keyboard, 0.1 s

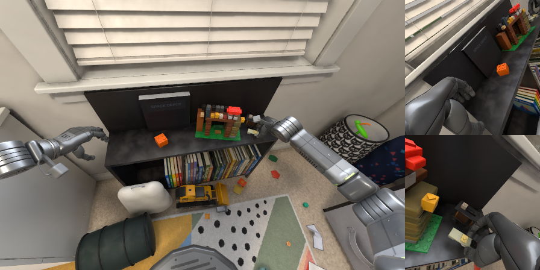R 314 578 460, -11 99 11, 31 -7 95, 17, tips 15 30 124, 23 63 125, 6 62 125, -10 40 61, -21 39 55. L -337 504 300, 10 97 24, -37 26 -89, 57, tips 14 -11 124, 21 -82 125, 4 -82 125, -13 -83 121, -28 -85 109. Camera 627, 6 80 60, 100 -7 0

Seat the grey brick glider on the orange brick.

R> a15 r7 s13 x15
